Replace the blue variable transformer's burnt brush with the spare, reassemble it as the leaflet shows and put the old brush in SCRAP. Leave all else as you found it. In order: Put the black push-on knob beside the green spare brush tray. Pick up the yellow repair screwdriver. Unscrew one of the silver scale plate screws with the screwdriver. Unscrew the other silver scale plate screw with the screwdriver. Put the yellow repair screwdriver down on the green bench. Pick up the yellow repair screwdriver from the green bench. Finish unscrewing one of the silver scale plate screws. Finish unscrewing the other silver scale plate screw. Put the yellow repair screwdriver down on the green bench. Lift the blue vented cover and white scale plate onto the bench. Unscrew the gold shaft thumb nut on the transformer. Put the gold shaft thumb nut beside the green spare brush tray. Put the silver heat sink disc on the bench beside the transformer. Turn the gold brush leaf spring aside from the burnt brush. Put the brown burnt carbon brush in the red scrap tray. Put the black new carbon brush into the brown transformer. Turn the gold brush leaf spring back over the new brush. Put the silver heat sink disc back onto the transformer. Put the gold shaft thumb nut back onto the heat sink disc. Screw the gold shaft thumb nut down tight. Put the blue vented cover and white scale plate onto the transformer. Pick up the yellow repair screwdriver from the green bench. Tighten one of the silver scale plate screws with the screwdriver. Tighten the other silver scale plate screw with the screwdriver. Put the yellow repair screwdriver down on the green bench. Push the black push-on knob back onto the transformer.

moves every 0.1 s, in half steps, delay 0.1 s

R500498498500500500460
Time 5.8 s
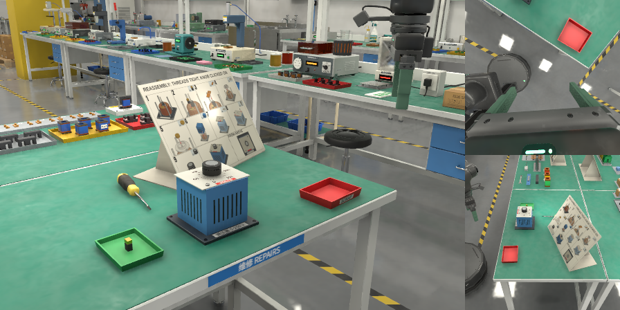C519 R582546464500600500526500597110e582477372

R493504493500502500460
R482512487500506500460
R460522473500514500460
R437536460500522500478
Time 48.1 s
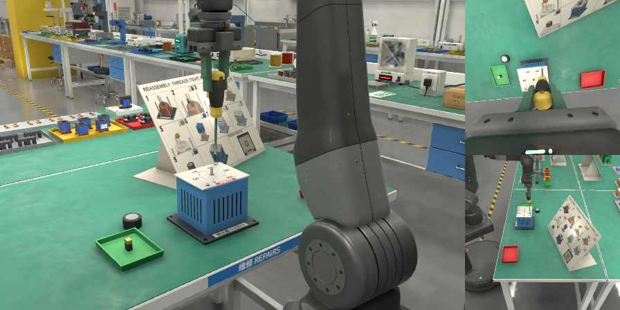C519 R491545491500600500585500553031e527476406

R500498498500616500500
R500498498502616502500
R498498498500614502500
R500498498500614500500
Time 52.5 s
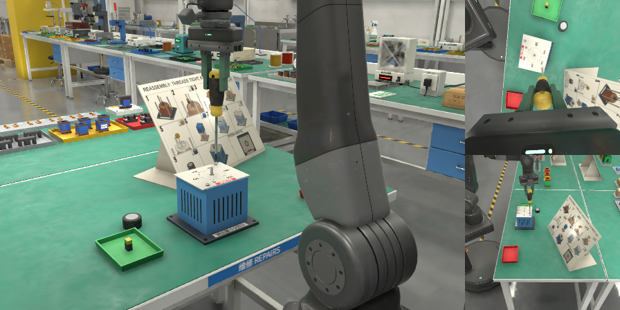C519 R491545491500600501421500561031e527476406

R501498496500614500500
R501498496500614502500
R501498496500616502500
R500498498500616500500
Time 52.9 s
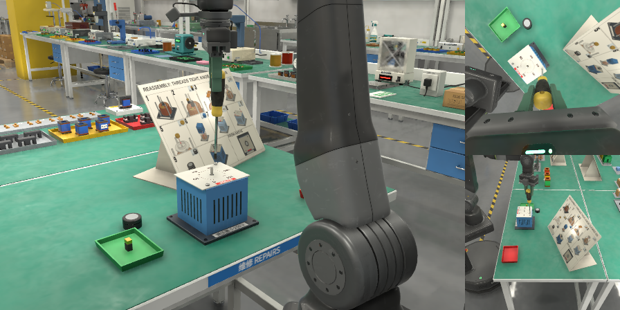C519 R491545491500600501494499600031e527476406

R500498498498614500500
R499500496500614500500
R499500496500614500500
R499498496500614502500
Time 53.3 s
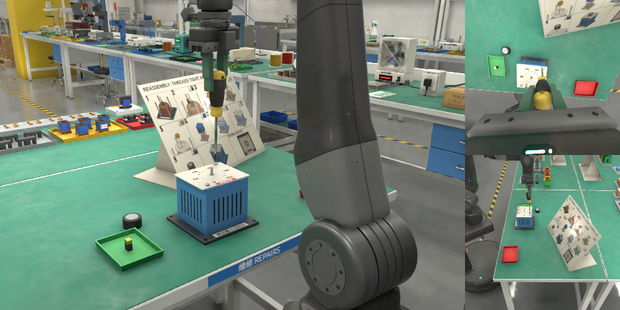C519 R491545491500600500572500570031e527476406

R500498498500614502500
R500498498500616500500
R500498498500616500500
R498498498500614500500
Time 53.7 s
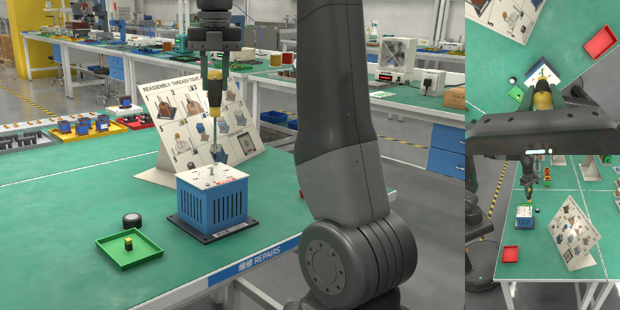C519 R491545491500600500600500491031e527476406

R500498498500614500500
R500500500500614500500
R500502500500614502500
R500506498500608502500
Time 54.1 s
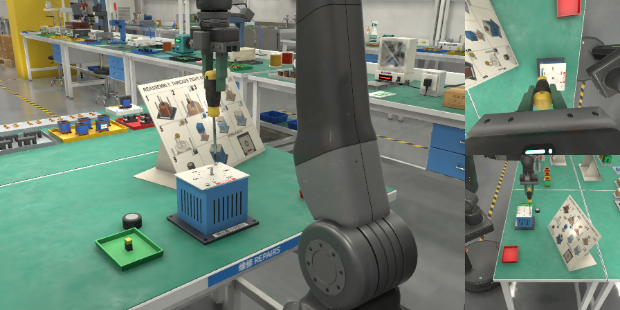C519 R491545491500600500559500419031e527476406

R500512498500574500500
R500514498502532500500
R500508498502492500500
R500508498500460500500
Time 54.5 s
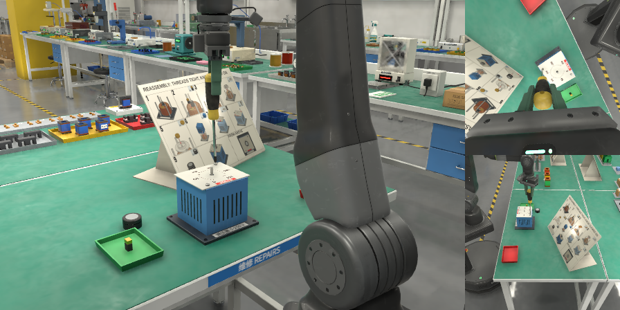C519 R491547491499600500519500402031e527476406

R498508498500424498500
R498508498500394498500
R500508498500382500500
R500508498500378500500
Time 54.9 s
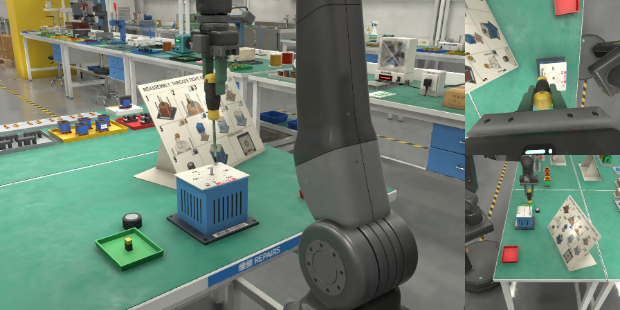C519 R491547491500600500572500430031e527476406

R500508498502378500500
R500508498502378500500
R502508500500378500500
R500508500500378498500
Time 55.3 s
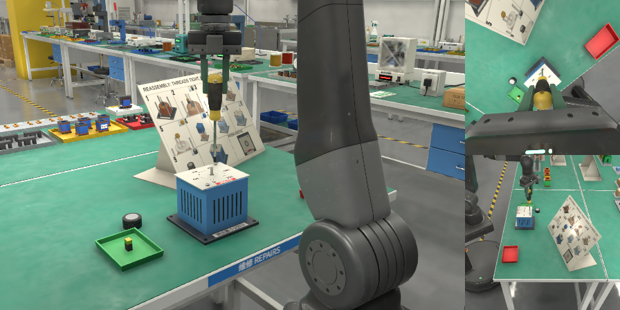C519 R491547491499600500599501512031e527476406

R500508500502378498500
R500508500502378498500
R502508500502378500500
R502508500502378500500
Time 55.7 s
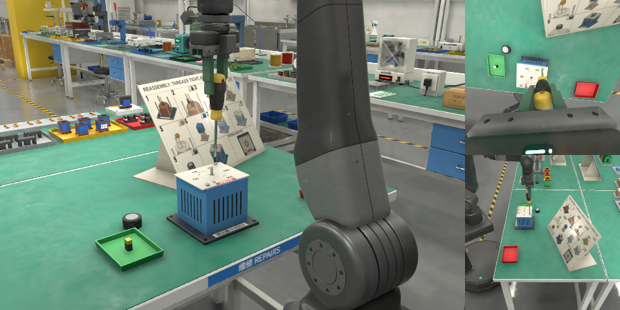C519 R491547491500600500553500585031e527476406

R500508500502378498500
R500508502502378498500
R500508502502378498500
R500504500500378500500
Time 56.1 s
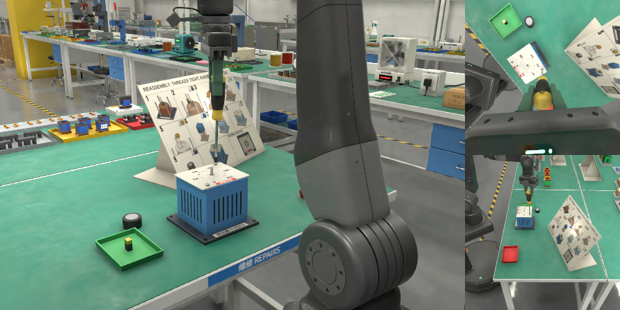C519 R491547491500600500467500594031e527476406

R500504500500378500500
R500506500500378500500
R500506498502378500500
R498504498502384498500
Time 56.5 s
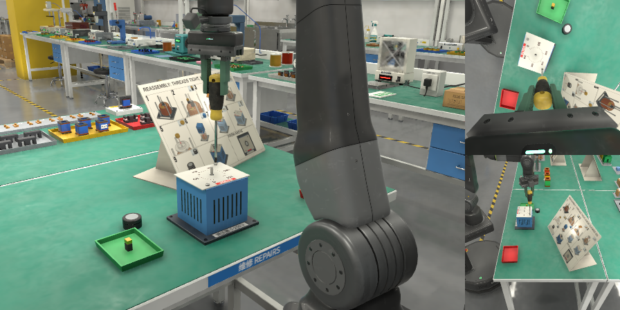C519 R491547491499600500406500533031e527477407

R498504498502408498500
R500502500500440498500
R502496500
R502488498502506500500
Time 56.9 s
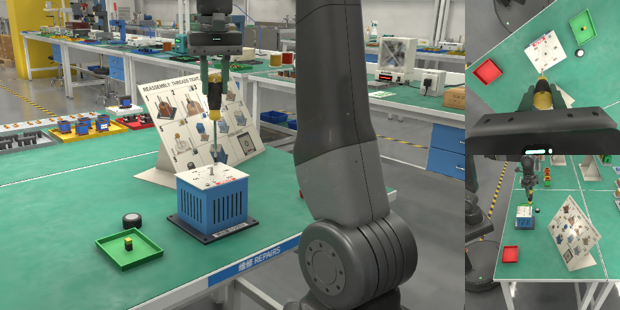C519 R491547491500600500403500476031e527477407

R502484498502554500500
R503486496500594500500
R500492498500610500500
R500496498500614500500
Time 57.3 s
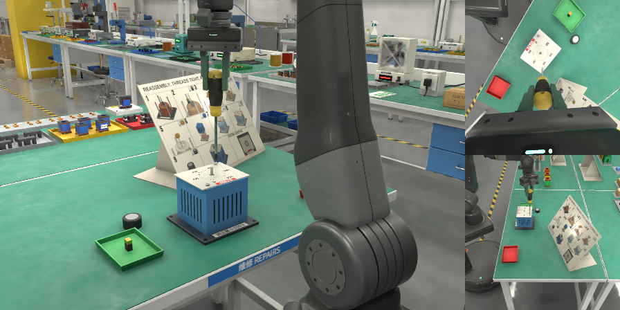C519 R491545491500600500403500523031e527476406

R501498496500614500500
R501498496500614500500
R501498496500614500500
R501498496500614500500
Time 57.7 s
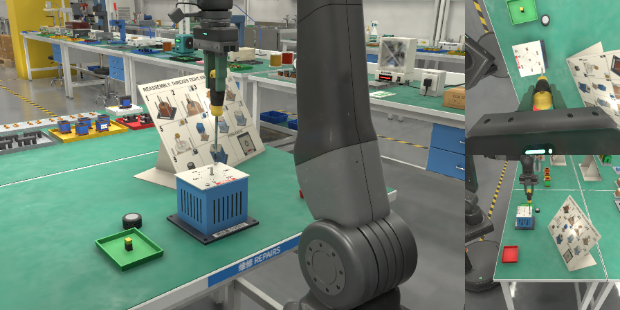C519 R491545491500600501454500589031e527476406

R501498496500614502500
R501498496500616502500
R500498498500616500500
R500498498498614500500
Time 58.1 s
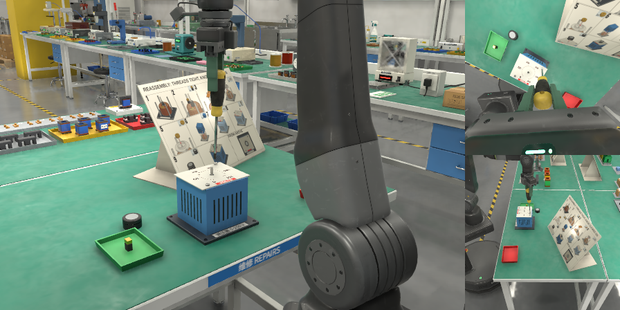C519 R491545491500600500537500593031e527476406

R499498496500614502500
R499500496500614500500
R498498498500614500500
R500498500500614500500
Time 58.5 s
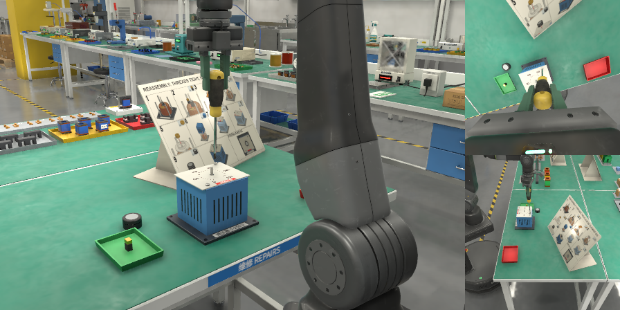C519 R491545491500600500594500534031e527476406

R500498498500614502500
R500498498500616502500
R500498498500616500500
R500500498500614500500
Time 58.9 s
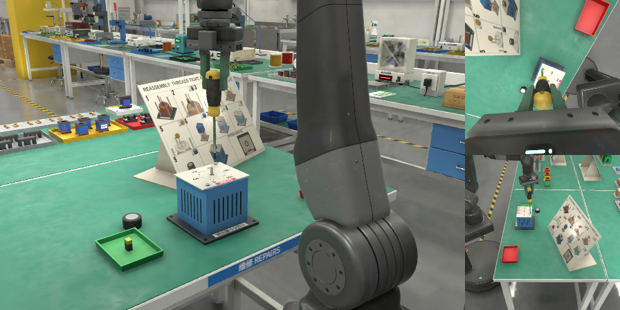C519 R491545491500600500587500450031e527476406

R498502498500614500500
R500506498500608500500
R500512498500572500500
R500514498500534500500
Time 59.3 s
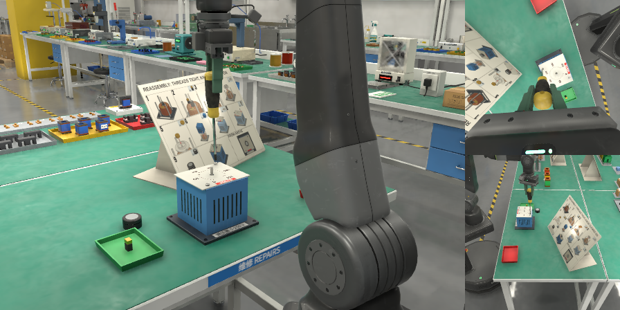C519 R491546491500600500525500403031e527476406

R500510498502512500500
hold
R500510500500500500500
hold
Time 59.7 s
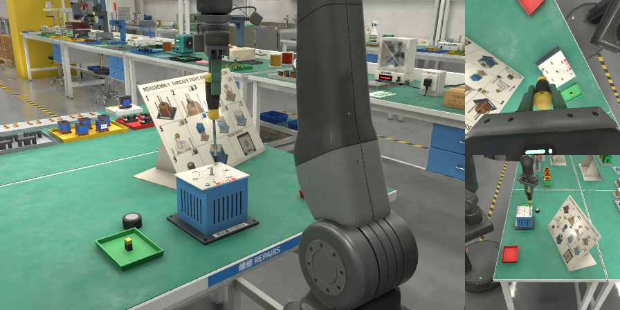C519 R491547491500600500516501401031e527476406

R500508500500496500500
R498508498500480500500
R498508498500456500500
R500508498500422500500
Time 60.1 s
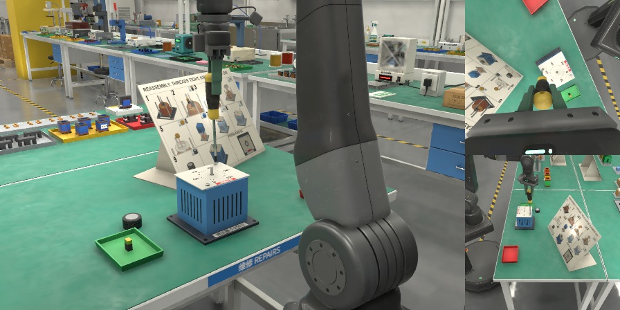C519 R491547491500600500525500403031e527476406

R500508498500394500500
R500508498500382500500
R500508498502378498500
R500508498502378498500
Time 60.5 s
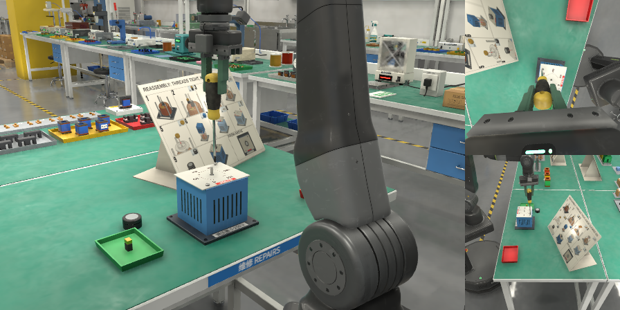C519 R491547491499600500585501448031e527476406

R502508498502378498500
R502508500500378498500
R502508500500378498500
R502508500502378498500
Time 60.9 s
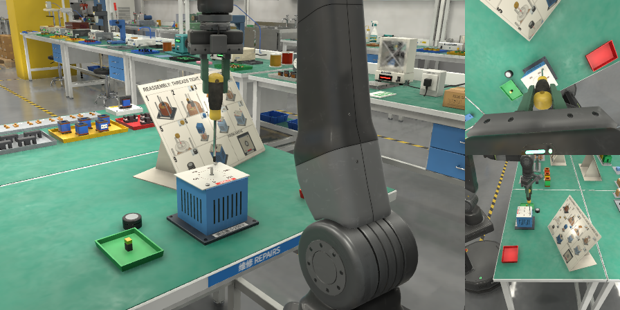C519 R491547491499600500594501534031e527476406

R502508500502378498500
R502508502502378498500
R500508502502378498500
R500508502502378500500
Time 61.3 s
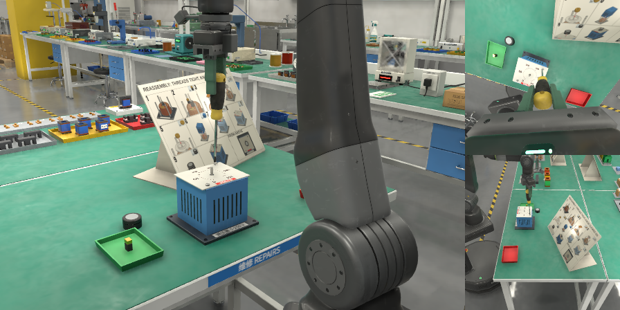C519 R491547491500600499533501594031e527476406

R500508502504378501500
R500508502504378501500
R500508502504378501500
R498508502502378500500
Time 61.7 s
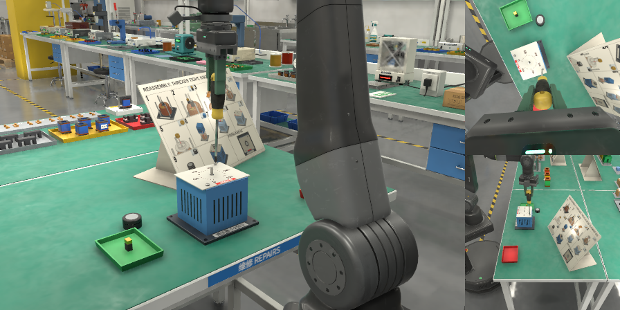C519 R492547491500600499447501585031e527477407

R498508502502378500500
R498508500502378500500
R498508500502382502500
R498508500502408502500
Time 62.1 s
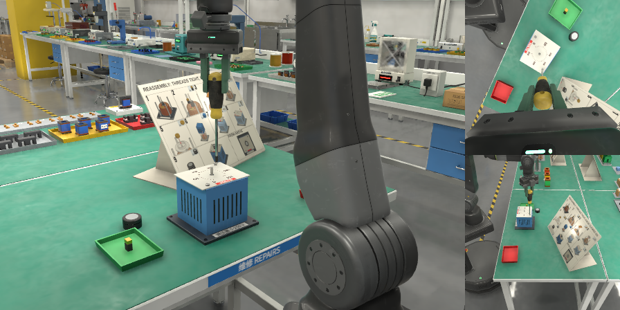C519 R491546491500600500401500512031e527477407

R498508500502440502500
R498502500
R498494500502506500500
R500490500502552500500
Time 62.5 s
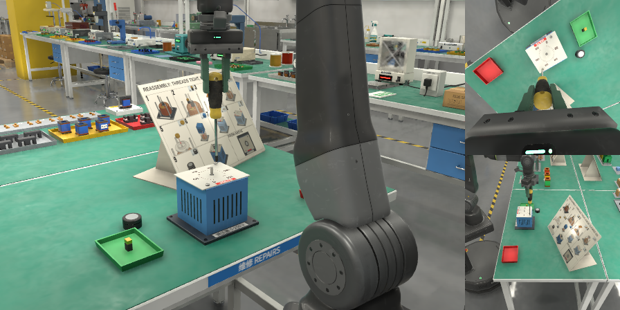C519 R491546491500600500403500477031e527477407

R503486496500592500500
R503492496500610502500
R501496496500614500500
R501498496500614500500
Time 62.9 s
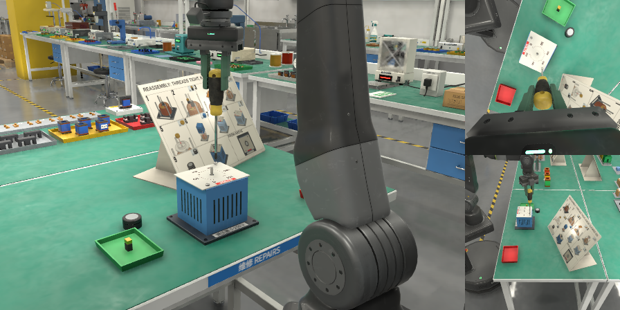C519 R491545491499600500410499543031e527476406

R500498498500614500500
R500498498500614500500
R501498496500614500500
R501498496500614500500
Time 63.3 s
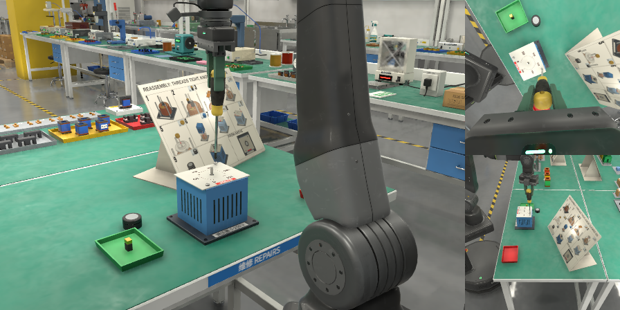C519 R491545491500600500473500596031e527476406

R501498496500614500500
R498500498500616502500
R499500496500616502500
R501498496500614500500
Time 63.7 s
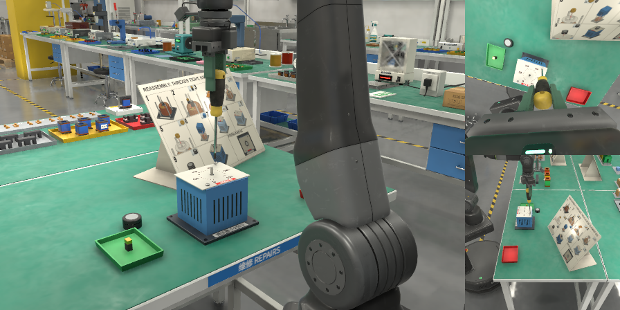C519 R491545491500600500556500583031e527476406

R500498498500614500500
R498498498500614500500
R498498498500614502500
R500498498500614502500
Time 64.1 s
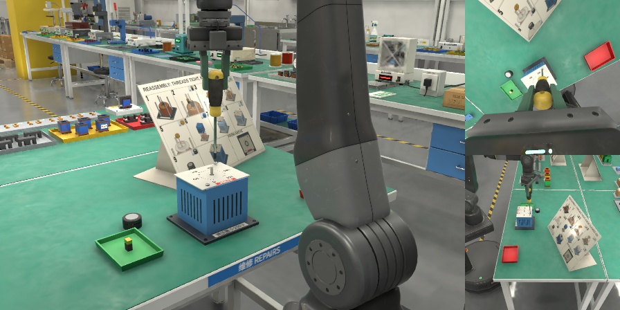C519 R491545491500600500599500513031e527476406

R500498498500616500500
R500498498500616500500
R500500498500614500500
R500502498500614502500
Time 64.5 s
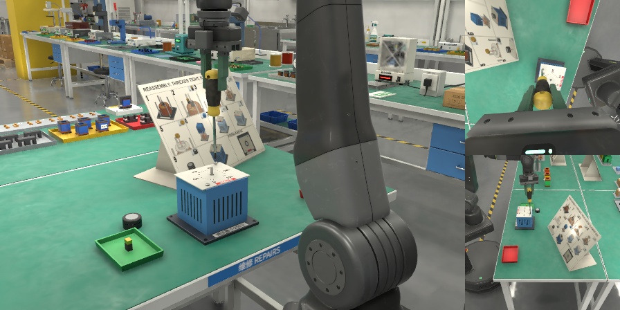C519 R491545491500600500574500433031e527476406

R500506498500608500500
R500512498500572500500
R500514498500530500500
R500508498502492500500
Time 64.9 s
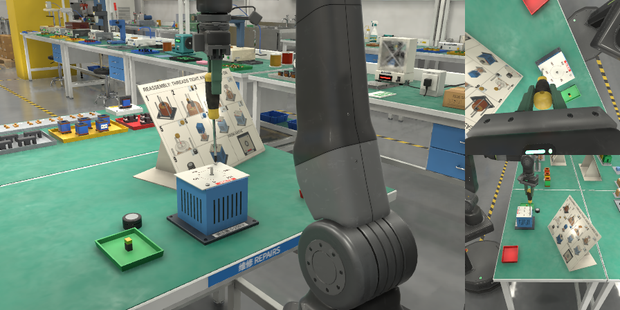C519 R491546491500600500520500402031e527476406

R500510498500462500500
R500510498500424500500
R500510498500394500500
R500510498500382498500
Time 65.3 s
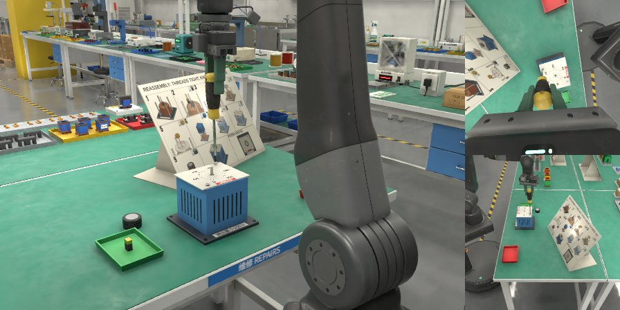C519 R491546491499600500555501416031e527476406

R500510498500380498500
R500510498500378498500
R502510500500378498500
R502510500500378498500
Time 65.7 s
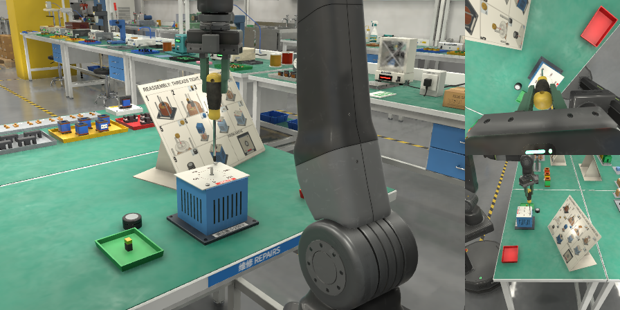C519 R491546491499600500599501490031e527476406

R502510500502378498500
R502510500502378498500
R502510500502378498500
R502510502502378498500
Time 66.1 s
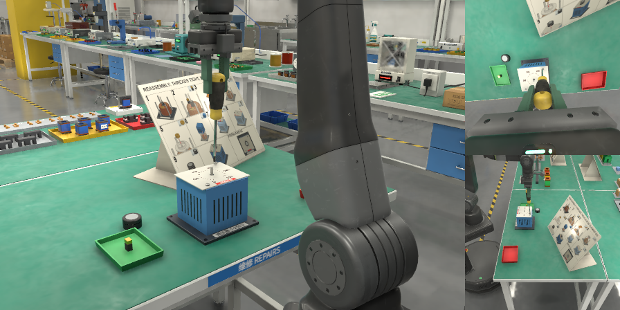C519 R491546491499600499571501571031e527476406

R500510502502378498500
R500510502502378498500
R500510502504378501500
R500510502504378501500
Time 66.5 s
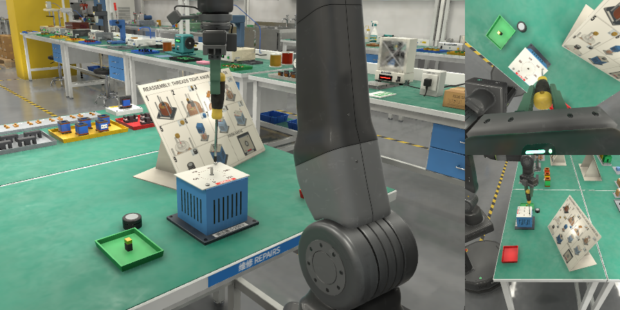C519 R491546491500600499489501599031e527477407

R500510502504378501500
R498510502504378501500
R498510502502378500500
R498510502502378500500
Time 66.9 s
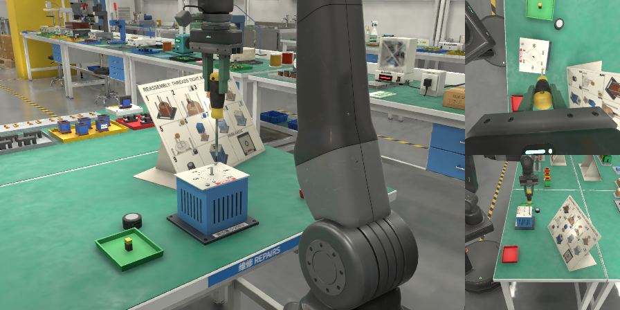C519 R492546491500600499416500554031e527477407

R498510502502382500500
R498510500502408502500
R498510500502438502500
R498510500502468500500
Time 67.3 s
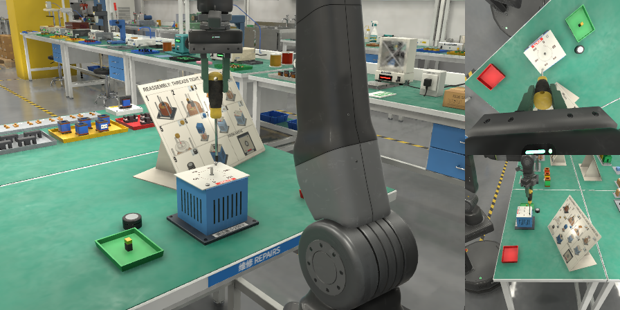C519 R491546491500600500401500483031e527477407

R498510500502488500500
hold
hold
R498504500
R498498500
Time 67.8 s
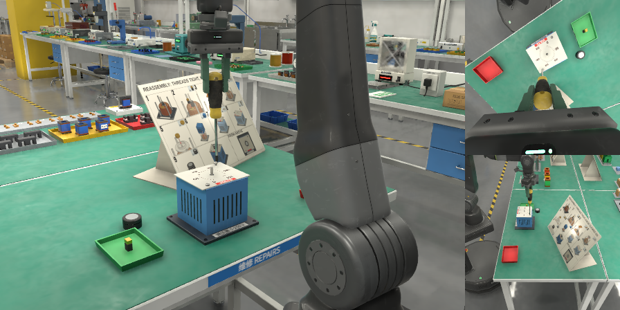C519 R491546491500600500403500474031e527477407

R500490500
R500480498
R501474496500510500500
R499476492500526500500
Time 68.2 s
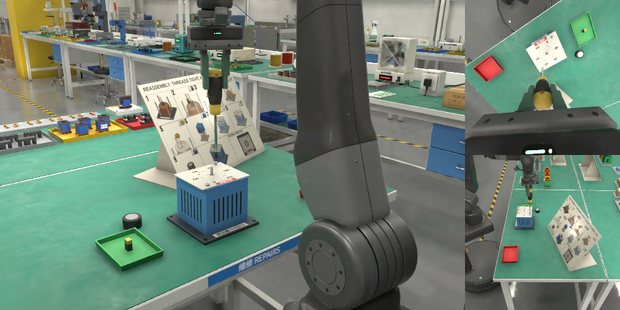C519 R491544491500600500403500475031e527476406

R498484486500560500500
R497492479500592500500
R497498477500608500500
R500500476500610502500
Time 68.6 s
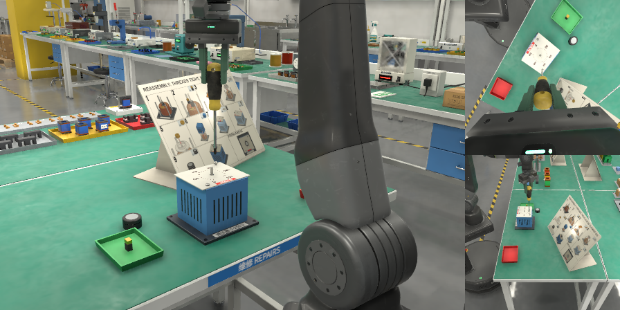C519 R491541488500600500403500526031e528476404

R500500476500610502500
R497498477500612500500
R497498477500612500500
R497498477500610500500
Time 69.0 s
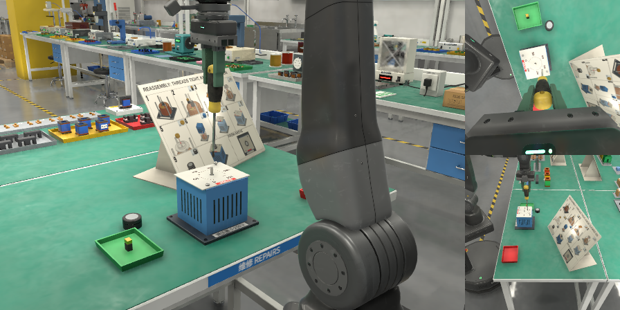C519 R490541484500600501454499589031e530475401

R498498475498610500500
R497498477498612500500
R497498477500612500500
R497500477500612500500
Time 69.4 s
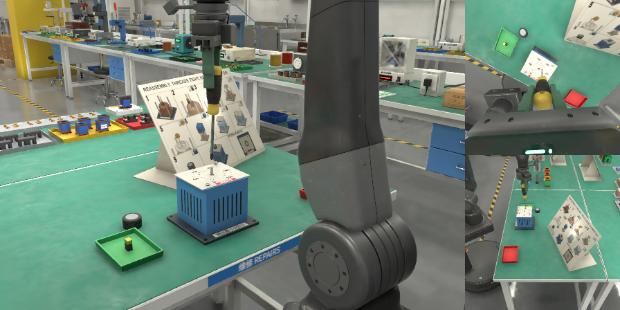C519 R490541479500600500535500594031e531474397

R498500475500610502500
R497498477500610502500
R497498477500612500500
R497500477500612500500
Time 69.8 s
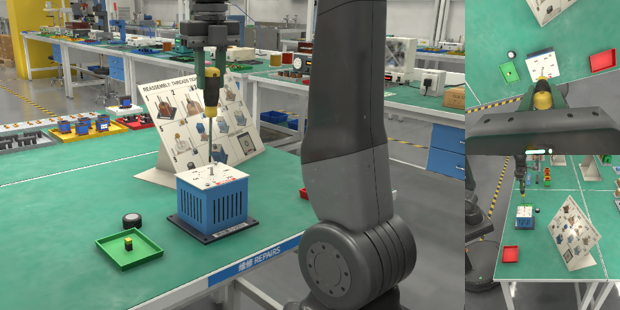C519 R489541475500600500593500538031e533473394

R498498475500612500500
R500498476500612502500
R497500477500610502500
R497498477500610500500
